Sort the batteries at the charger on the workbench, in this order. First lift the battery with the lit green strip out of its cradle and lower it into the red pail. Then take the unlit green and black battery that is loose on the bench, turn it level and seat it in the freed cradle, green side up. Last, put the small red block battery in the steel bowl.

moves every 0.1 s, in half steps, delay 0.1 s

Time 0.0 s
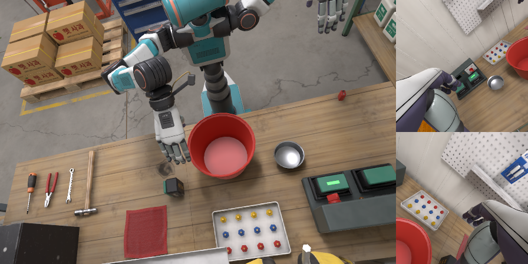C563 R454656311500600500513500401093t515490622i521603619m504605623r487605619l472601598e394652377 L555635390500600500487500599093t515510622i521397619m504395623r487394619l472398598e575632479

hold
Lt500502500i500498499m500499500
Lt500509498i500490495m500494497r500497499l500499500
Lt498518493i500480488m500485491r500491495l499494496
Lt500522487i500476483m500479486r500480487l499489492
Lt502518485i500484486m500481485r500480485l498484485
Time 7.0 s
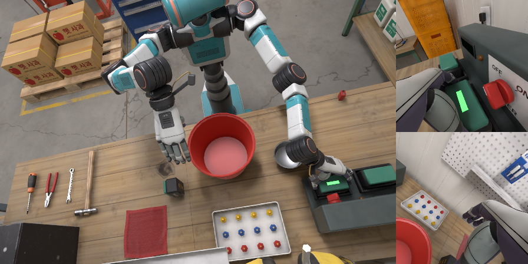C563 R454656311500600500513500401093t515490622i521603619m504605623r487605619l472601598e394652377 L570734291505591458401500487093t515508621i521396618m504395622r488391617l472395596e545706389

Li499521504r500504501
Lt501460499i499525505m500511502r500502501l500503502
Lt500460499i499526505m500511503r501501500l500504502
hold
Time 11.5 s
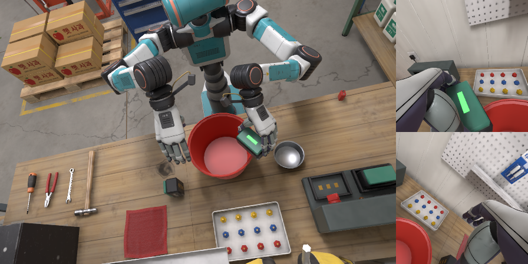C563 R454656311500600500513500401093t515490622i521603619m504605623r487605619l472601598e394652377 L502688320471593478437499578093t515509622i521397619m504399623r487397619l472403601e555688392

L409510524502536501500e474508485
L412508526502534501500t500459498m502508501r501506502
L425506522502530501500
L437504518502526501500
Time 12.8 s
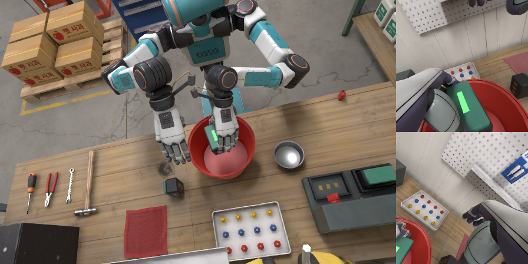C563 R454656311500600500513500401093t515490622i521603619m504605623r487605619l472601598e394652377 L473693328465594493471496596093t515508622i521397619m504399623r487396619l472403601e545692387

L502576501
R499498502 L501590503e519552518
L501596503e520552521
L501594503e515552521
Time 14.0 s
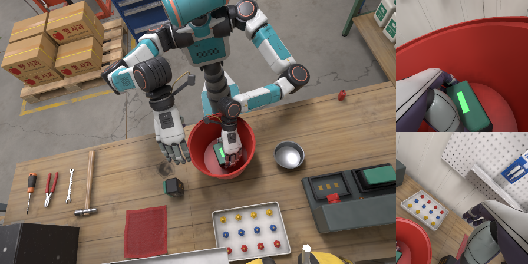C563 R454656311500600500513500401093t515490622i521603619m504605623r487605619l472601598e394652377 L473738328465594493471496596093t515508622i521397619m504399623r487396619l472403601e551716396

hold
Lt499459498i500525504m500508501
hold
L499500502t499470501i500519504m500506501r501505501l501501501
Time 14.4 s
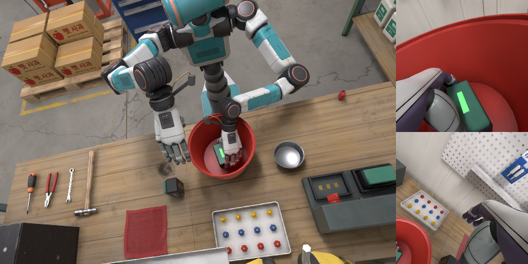C563 R454656311500600500513500401093t515490622i521603619m504605623r487605619l472601598e394652377 L473739328465594493471496596093t514508622i521397619m504398623r487396619l472403601e551717396

Lt500490502i499506502m500502501r500502500l500499500
Lt501500500i499500500m501500500r499500500
L502498501t501500500i499500500m500499500r500499500l499498499
L502498501502500501500t501499500i500499499r500500501l500499499
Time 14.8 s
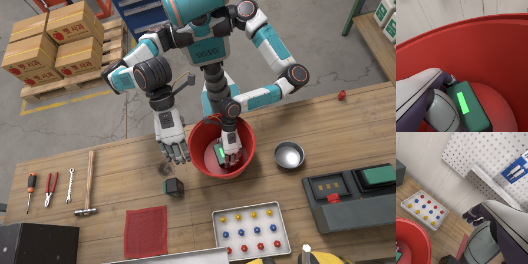C563 R454656311500600500513500401093t515490622i521603619m504605623r487605619l472601598e394652377 L473739328465594493471497596093t514511622i521395619m504398623r487396618l472402601e551717396

Lt501499500i500499499m500498500r500498500l500499499
Lt501502499i500497498m500497499r500500501l500497498
Lt500505497i500495497m500492496r501493497l500493496
Lt500506496r501493496l500492495
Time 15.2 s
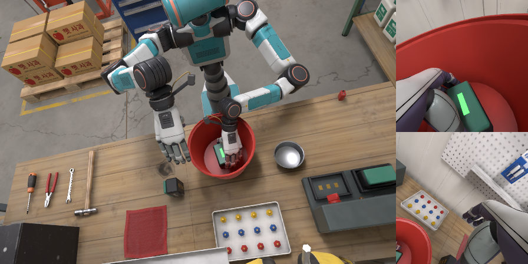C563 R454656311500600500513500401093t515490622i521603619m504605623r487605619l472601598e394652377 L473739328465593494471496596093t515512621i521393617m504395623r487394619l471400599e551717396

Lt500503498r500494497
R497500501 L499496502r500498499
R481510494498500493500 L499484502
R459524488500502485500t500501500i500499501m500498500r500498500l500499501 L500466500r500501500
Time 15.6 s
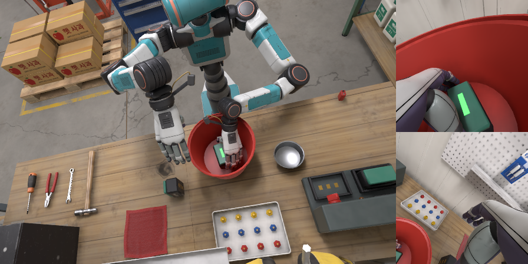C563 R454657311501600500513500401093t515490622i521603619m504605623r487605619l472601598e394652377 L473738328465593494471496596093t515517618i521390615m504389619r487387615l471393595e551717396

R438536482501502477500t500505500i500496501m500495500r500495500l500497502 L498448499
R429546478498502471500t500508500i500492502m500492500r500492500l500494503 L497432501
R423558476498504467500t500505500i500496501m500495500r500496500l500497502 L499420502
R423566478499504465500t500504500i500496501m500495500r500496500l500497501 L500410500e493448480
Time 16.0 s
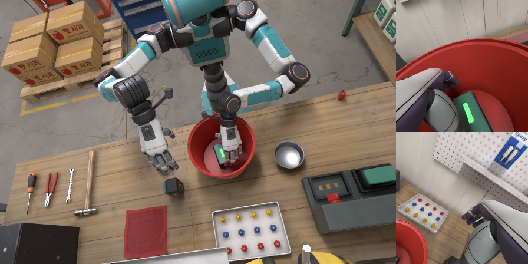C563 R441666306519598499511497401087t515496622i521598621m504599623r488599620l472597601e379662378 L473726328465593494471496596093t515517618i521390615m504389619r487388615l471393594e550712394

R428576480499502465500t500503500i500497501m500496500r500497500l500498501 L504406501e496444483
R438584482499502465500t500503500m500497500 L513406505t500502499i500498499m500498499r500498499l500498498e500450489
R446590485499504465500l501498501 L528418511t498503499i500497499m500497498r500497498l500497497e512456498
R451596487499504465500l500499500 L544430515500502500500i500497499m500497498
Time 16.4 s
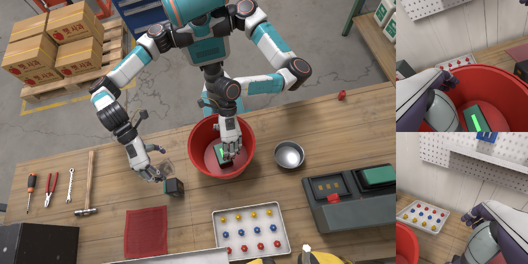C563 R427683302544590497507493400080t515500622i521594622m504595623r488595620l472595602e361679384 L475706328465593494471496596093t515517618i521389615m504388619r487387615l471392593e549701390

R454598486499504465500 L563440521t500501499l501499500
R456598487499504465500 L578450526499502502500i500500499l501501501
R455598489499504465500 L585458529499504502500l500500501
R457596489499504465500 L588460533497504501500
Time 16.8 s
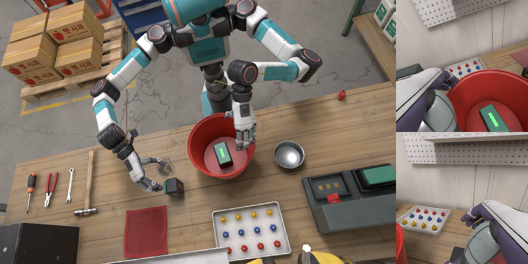C563 R418704299566575495503491400079t515500622i521594622m504595623r488595620l472594602e350694394 L490694333464593494472496596093t514519617i521387614m504385617r487385613l472391593e558695395

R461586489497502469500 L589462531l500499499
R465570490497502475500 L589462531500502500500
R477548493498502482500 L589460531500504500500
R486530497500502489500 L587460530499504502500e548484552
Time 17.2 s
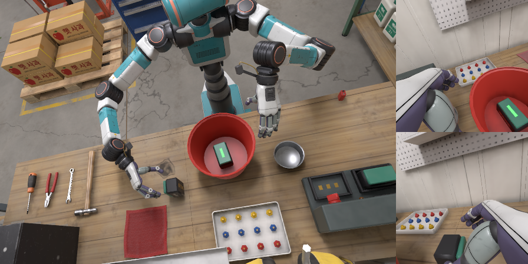C563 R410721296580559493499490401079t515500622i521594622m504595623r488595620l472594602e347706401 L509685340464593493475497597093t515519617i521387613m504385617r487385613l472390592e571693405

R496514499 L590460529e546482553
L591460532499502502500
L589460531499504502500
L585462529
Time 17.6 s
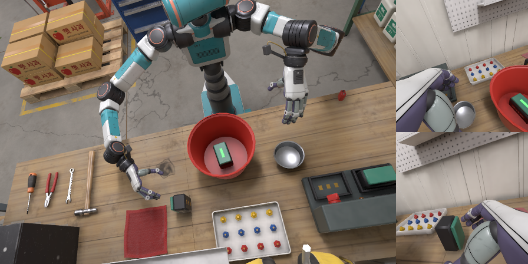C563 R409724296582557492498490401079t515500622i521594622m504595623r488595620l472594602e347709402 L529677347462592493477498597093t515519617i521387613m504385617r487385613l472390592e581690416

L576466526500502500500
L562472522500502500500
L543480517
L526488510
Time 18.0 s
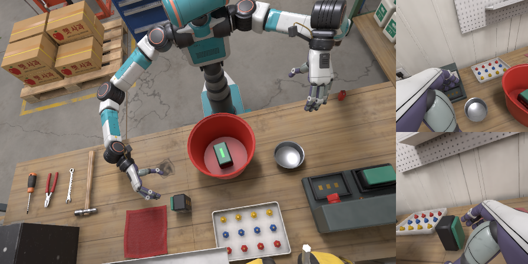C563 R409724296582557492498490401079t515500622i521594622m504595623r488595620l472594602e347709402 L544670352461592494479498598093t515519617i521387613m504385617r487385613l472390592e586688425

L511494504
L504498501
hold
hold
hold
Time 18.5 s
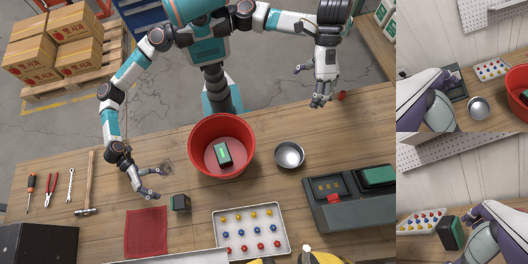C563 R409724296582557492498490401079t515500622i521594622m504595623r488595620l472594602e347709402 L547669353462592494479497598093t515519617i521387613m504385617r487385613l472390592e587687426

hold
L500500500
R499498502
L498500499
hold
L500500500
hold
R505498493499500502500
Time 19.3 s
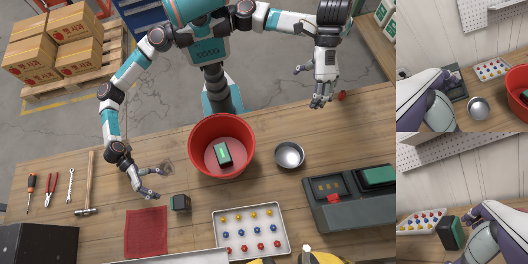C563 R409723296582557492498490401079t515500622i521594622m504595623r488595620l472594602e347709402 L546669352462592494479497598093t515519617i521387613m504385617r487385613l472390592e587687426

R514496482500500506500
R524496467500500511500
R531494454499502514500
R534494451498502516500
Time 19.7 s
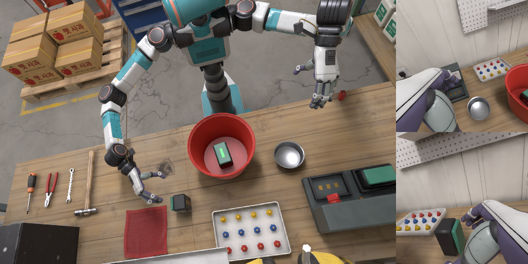C563 R413723290579561492498490401079t515500622i521594622m504595623r488595620l472594602e350708398 L546669352462592494479498598093t515519617i521387613m504385617r487385613l472390592e587687426

R534492453499502514500
R526494463497500512500
R517496474499500508500
R510498487499502504500
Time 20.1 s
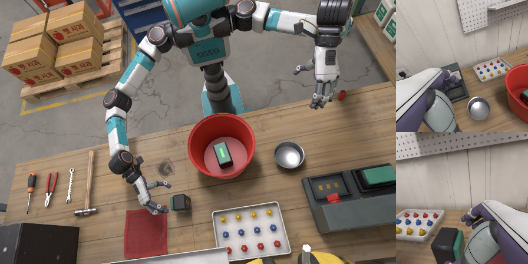C563 R419723281572569491499488401079t515500622i521594622m504595623r488595620l472594602e360706388 L547669352462592494479498598093t515519617i521387613m504385617r487385613l472390592e587687426

R504498495
hold
hold
R506510500
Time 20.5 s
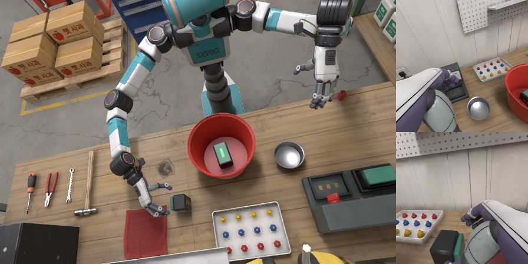C563 R420722280571569490498488401079t515500622i521594622m504595623r488595620l472594602e361705386 L546669352462592494479497598093t515519617i521387613m504385617r487385613l472390592e587687426

R513524499
R520534497e508508497
R522538498
R524536499
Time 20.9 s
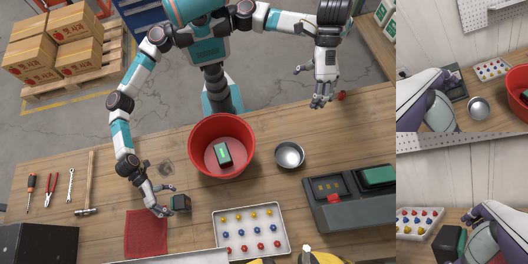C563 R423728279571569490498488401079t515500622i521594622m504595623r488595620l472594602e363707386 L547669352462592494479497598093t515519617i521387613m504385617r487385613l472390592e587687426

R524536499t500501500i500501500m500498500r500499500l500506498
R518530498t500504500i500503499m500495500r500496500l500503499
R513524501t500504500m500495500l501499501
R508514501t500504500r500496500l501494503
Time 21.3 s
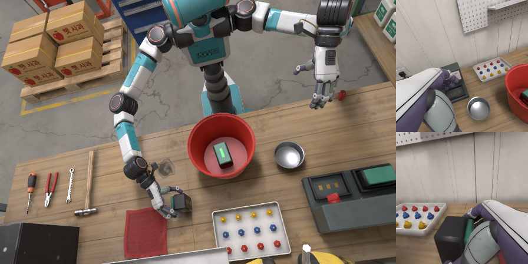C563 R427735279571569490498488401077t515503622i521597621m504592623r488593620l471598601e365710385 L546669352462592494479497598093t515519617i521387613m504385617r487385613l472390592e587687426

R506508500t500504500i500497501m500499500r500497500l500493503
Rt501516500i500490502m500497500l500495502
Rt502530496i499482502m500493499
Rt502538492i499479502m500490499
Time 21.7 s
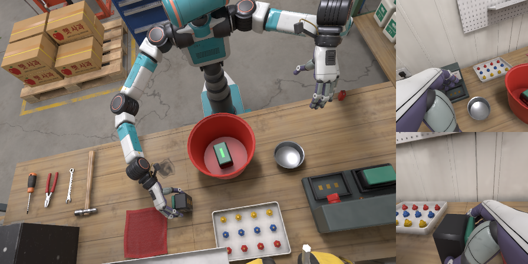C563 R429737279571569490499488401067t516508622i521593622m504588623r488590620l472590604e366711384 L547669352462592494479497598093t515519617i521387613m504385617r487385613l472390592e587687426

hold
Rt502540488i500479501m500489499r500497500l500498501
Rt502540487r500494500l500495502
Rt502541486m500492499r500493500l500494502
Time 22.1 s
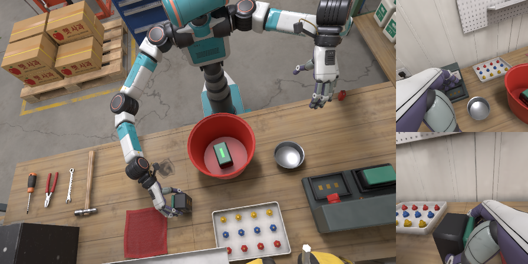C563 R428736279572569490498488401058t516511623i521588623m504581622r488588620l472589604e366711385 L546669352462592494479497598093t515519617i521387613m504385617r487385613l472390592e586687426

Rm500494499
R502502501
R502494501499500502500
R501484503
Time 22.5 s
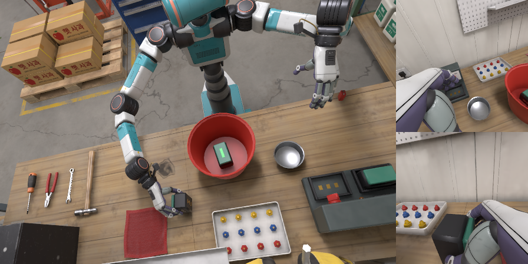C563 R428736279572569490498488401059t515510623i521587623m504580622r488582620l472583606e366710385 L546669352462592494479497598093t515519617i521387613m504385617r487385613l472390592e587687426

R501470503t504544485i499482500
R500458500
R500456500t509544485i499485500
R499462502
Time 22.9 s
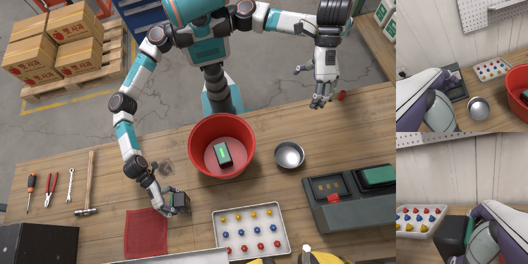C563 R428731279571570490498488401057t511511623i521584623m504581622r488582620l472583606e365708384 L546669352462592494479497598093t515519617i521387613m504385617r487385613l472390592e587687426

R497470501t510542486r500494499
R497480501
R499488502r500497500
Rr500503500
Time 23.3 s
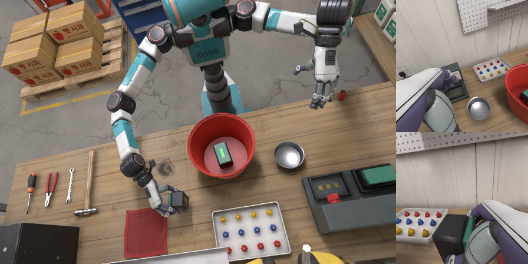C563 R428726279571570490498488401057t515511623i521584623m504581622r488580619l472583606e365706384 L546669352462592494479497598093t515519617i521387613m504385617r487385613l472390592e587687426

hold
Rr500501500
R499494504t506543485r500494500
R497478514497496503500
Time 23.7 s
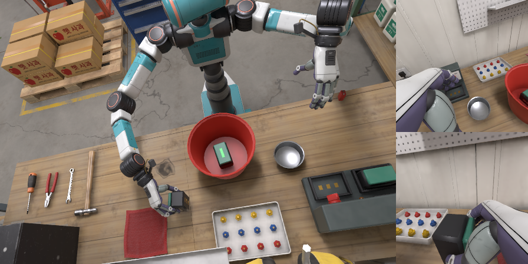C563 R428726279571570490498488401057t515511623i521584623m504581622r488582619l472583606e365706384 L546669352462592494479497598093t515519617i521387613m504385617r487385613l472390592e587687426

R495460528493492506500t506542485r500499500
R491440544490490509500r500503500
R489430554487488510500
R489420560487486512500r500499500
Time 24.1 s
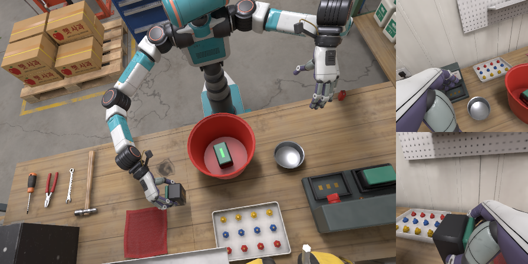C563 R427717286568573490505482402057t514511623i521585623m504581622r487582619l472583606e360703387 L546669352462592494479497598093t515519617i521387613m504385617r487385613l472390592e587687426

R489414565486484514500r500494500
R488410568484484513500
R488410568484484513500r500501500 L499498504
R490414567485484516500r500504500
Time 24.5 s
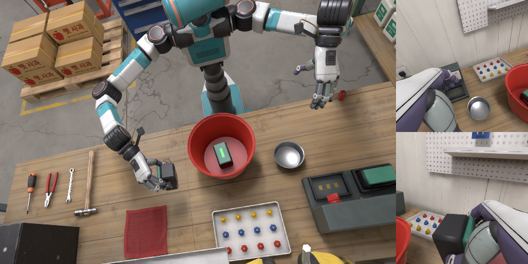C563 R424699300561578488518472406057t515511623i521585623m504581622r487580620l472583606e351696394 L547669353462592494479497598093t515519617i521387613m504385617r487385613l472390592e587687426

R497420566485482516500 L500500500
R510434566484484513500r501497500 L500500500
R527446567484484513500t506542485r501494500e488476515
R549464567486484514500e496480505
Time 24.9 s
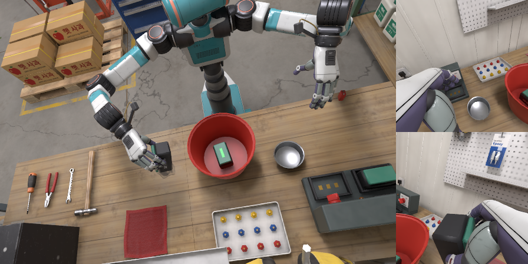C563 R425684314554583485532464413057t515511623i521585623m504581622r488581620l472583606e346691399 L546669352462592494479497598093t515519617i521387613m504385617r487385613l472390592e587687426

R567478565486484514500r500502500e501486498
R580492564486484514500
R586494564484482513500 L501498503
R587496567484482513500r500497500
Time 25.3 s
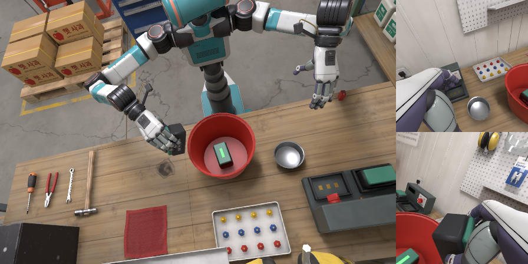C563 R440681328547587482547459422057t516511623i521585623m504581622r488582620l472583606e346687399 L546670352462592494479497598093t515519617i521387613m504385617r487385613l472390592e587687426

R586496566486484514500t504542485r500494499
R586496566486484514500r500497500
R586496566484484513500i500486500r500503500
R586496566484484513500
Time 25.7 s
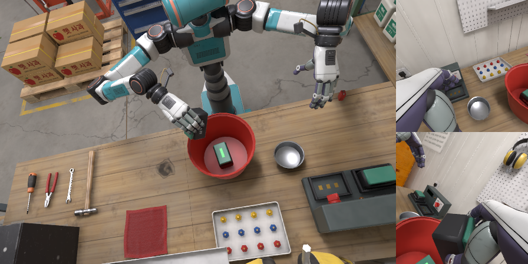C563 R459681342540589477560456433057t516511623i521585623m504581622r488580619l472583606e352685392 L546669352462592494479497598093t515519617i521387613m504385617r487385613l472390592e587687426

R586496566484484513500
R587496567484484513500r500495499e563472454
R586496566484484513500e573466456
R586496566485484516500e580464456
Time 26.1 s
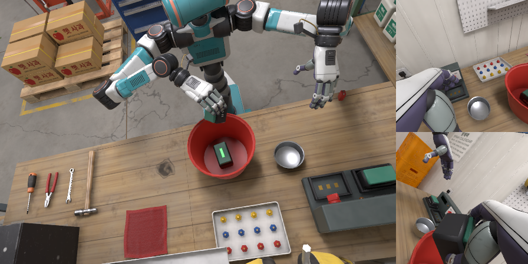C563 R478681356534589470572455447056t516512623i521584623m504581622r488580619l472583606e365681382 L546669352462592494479497598093t515519617i521387613m504385617r487385613l472390592e587687426

R586498566485484516500r500503500e587464459
R586498566484484513500e592458468
R585496568484484513500e597456472
R582494569484484513500r500496500
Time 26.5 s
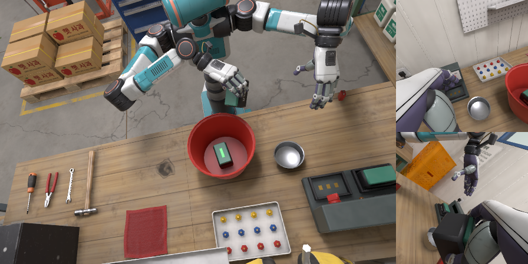C563 R496681369528589464582459461056t516512623i521584623m504581622r487582619l472583606e384673373 L546670352462592494479497598093t515519617i521387613m504385617r487385613l472390592e587687426

R584498565484484513500r500494500 L499498502
R583506556484484513500r500496500 L501498498
R578514548484484513500r500503500
R569530532484484513500
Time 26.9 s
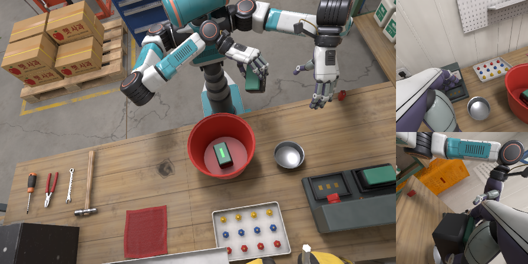C563 R514682382523587456590464476056t516512623i521584623m504581622r487579619l472583606e406664370 L546669352462592494479497598093t515519617i521387613m504385617r487385613l472390592e587687426

R559546513484484513500 L499500502
R550566492486484514500t502541485r500496500
R544580476484484513500 L497498501
R542586469484484513500
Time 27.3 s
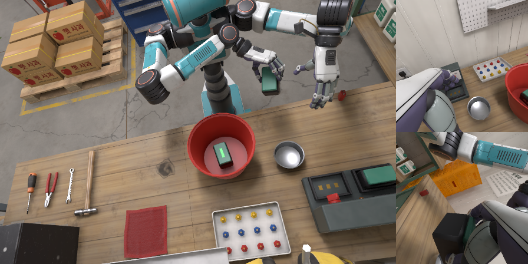C563 R527694383519584449596472491056t516512623i521585623m504581623r487580619l472583606e421664370 L547670352462592494479497598093t515519617i521387613m504385617r487385613l472390592e587687426

R540588469484484513500t503541486r500503500
R540588469484484513500
R540590469484484513500
R539590466484484513500r500496500
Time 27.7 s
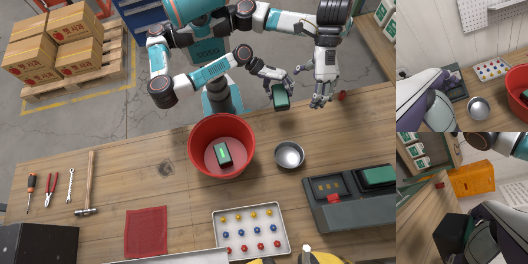C563 R537714376517579441598482505056t516512623i521585623m504582623r487582619l472583606e428673369 L546669352462592494479497598093t515519617i521387613m504385617r487385613l472390592e587687426

R539586468486486514500r501494500e533546502
R532578474487488510500r500496500e529564503
R525570480490490509500r500503500e518564503
R517558485493492506500e514550503
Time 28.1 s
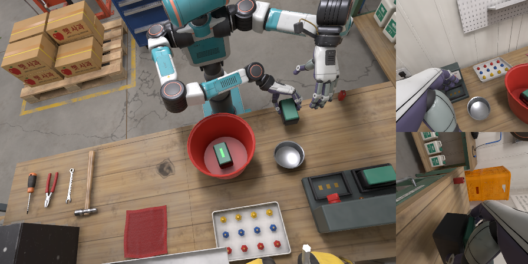C563 R545732369517574435598493517056t516512623i521585623m504582623r487579619l472583606e435683370 L546669352462592494479497598093t515519617i521387613m504385617r487385613l472390592e587687426

R509546493495496502500e507546503
R503532499r500496500e501544503
R500522500r500494500e497536503
R498514499r500496500e497522501
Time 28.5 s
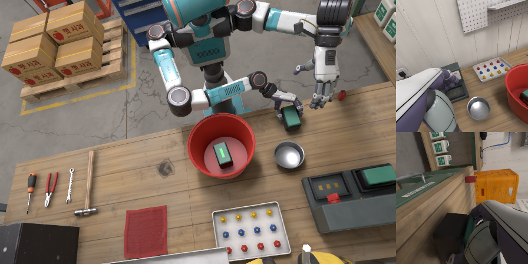C563 R547742368517573433598496520056t516512623i521585623m504582623r487580619l472583606e438694371 L546669352462592494479497598093t515519617i521387613m504385617r487385613l472390592e587687426

R497508501r500503500e496514500
R497504501e500504500 L500500500
hold
R501502503r501496500
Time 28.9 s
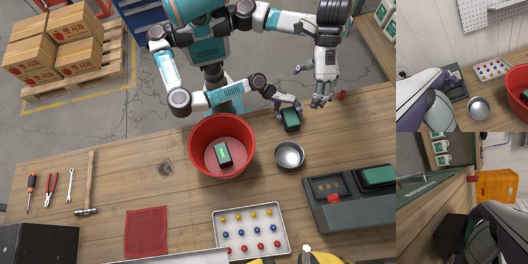C563 R547744368517572433598495520056t515512623i521584623m504582623r487582619l472583606e437697371 L547669353462592494478497598093t515519617i521387613m504385617r487385613l472390592e587687426

R500502500r501494500
Rt503533492i500490501m500494500r500496500 L500498500
Rt501511499i500497500m500498500r499500500 L501498503
R500504500t500500499i500499500m500501500r500502500
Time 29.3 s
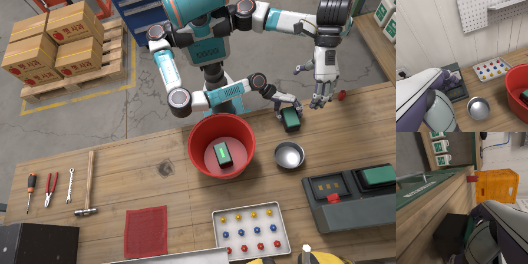C563 R547744368517573433598495519058t514511623i521586623m504581623r487580620l472583606e437697371 L546669352462592494479497598093t515519617i521387613m504385617r487385613l472390592e586687426

Rt500501500i500499500r500503500l500501500
Rt500502500i500499500m500502500r500503500l500502500
Rt500502500i501500500m500502500r500503500
Rt501501500i501502500m500504500r500504500l500503499
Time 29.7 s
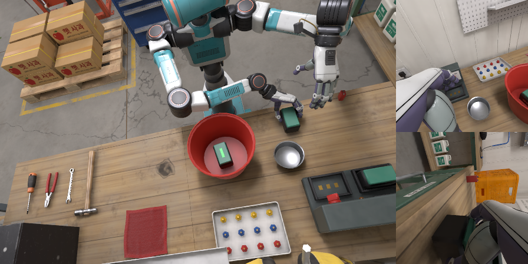C563 R547744367517573433598495519063t514507623i521587623m504582623r487583620l472585606e437697371 L546669352462592494479498598093t515519617i521387613m504385617r487385613l472390592e587687426

Rt501497499i501506499m500507500r500507500l500506498
Rt502493499i500510498m500510500r500509500l500508497
Ri500510497
Rt500497499m500504500
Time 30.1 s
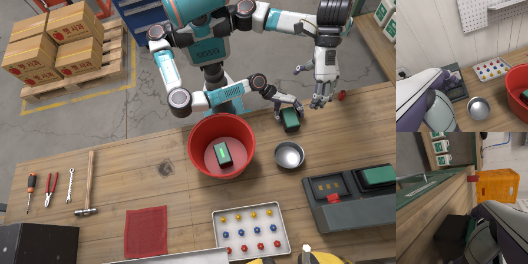C563 R547744367517573433598495519076t515502622i521595621m504591623r487592620l472592603e437697371 L546669352462592494479497598093t515519617i521387613m504385617r487385613l472390592e587687426

Rt500501500i500501500
Ri500497501
Rt500501500i500495501
Ri500496501
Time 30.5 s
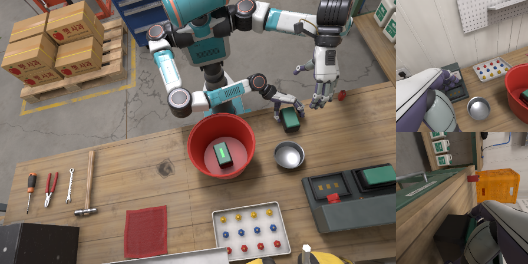C563 R547744367517573433598495519079t515502622i521597621m504593623r487594620l472593603e437697371 L546669352462592494479497598093t515519617i521387613m504385617r487385613l472390592e587687426

Ri500497501
R500496504
R499482508
R495464513i500499500
